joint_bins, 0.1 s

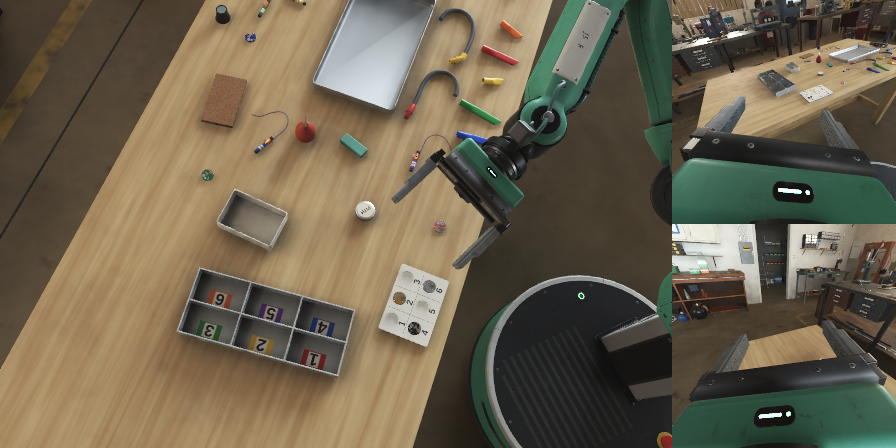R joints 33 112 -23 140 14 -19 -93, 507 -343 1154, 94 33 -8, 34 -92 20, 110. L joints 22 46 -22 139 77 -46 151, 455 88 972, 38 -90 -21, -90 -31 -31, 110. Torso joints 517. Base. Camera 776 -155 1945, -18 -29 -94, -91 41 5

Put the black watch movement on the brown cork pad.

128 128 128 128 128 128 128 255 128 128 128 128 128 128 128 255 128 125 127 139
